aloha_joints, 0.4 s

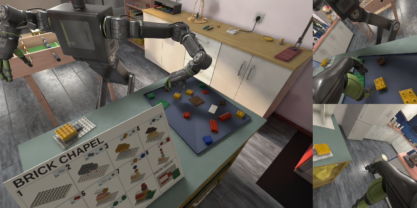R joints 109 47 -86 137 -105 92 -91, 378 -129 227, 0 0 -100, 100 0 0, 96, tips 15 -12 123, 21 106 124, 4 106 125, -13 107 122, -28 104 102. L joints 103 119 -105 95 117 -103 -115, 148 536 74, 0 -1 -100, 8 100 -1, 41, tips 15 -19 124, 23 -75 125, 6 -75 125, -10 -40 66, -22 -39 59. Torso joints 417. Base. Camera 859 588 626, -71 -16 -69, -22 98 1
[1.801, 2.073, -1.841, 1.654, 2.042, -1.803, -2.000, 0.43, 0.015, -0.019, 0.124, 0.023, -0.075, 0.125, 0.006, -0.075, 0.125, -0.010, -0.040, 0.066, -0.022, -0.039, 0.059, 1.907, 0.823, -1.508, 2.383, -1.832, 1.608, -1.593, 1.00, 0.015, -0.012, 0.123, 0.021, 0.106, 0.124, 0.004, 0.106, 0.125, -0.013, 0.107, 0.122, -0.028, 0.104, 0.102, 0.417, 0.000, 0.000, 0.000]

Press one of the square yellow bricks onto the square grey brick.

[1.616, 2.045, -1.848, 1.609, 2.048, -1.730, -2.236, 0.43, 0.015, -0.018, 0.124, 0.023, -0.075, 0.125, 0.006, -0.075, 0.125, -0.010, -0.040, 0.066, -0.021, -0.039, 0.059, 1.909, 0.824, -1.507, 2.382, -1.830, 1.608, -1.594, 1.00, 0.015, -0.012, 0.123, 0.021, 0.106, 0.124, 0.004, 0.106, 0.125, -0.013, 0.107, 0.122, -0.028, 0.104, 0.102, 0.416, 0.000, 0.000, 0.000]
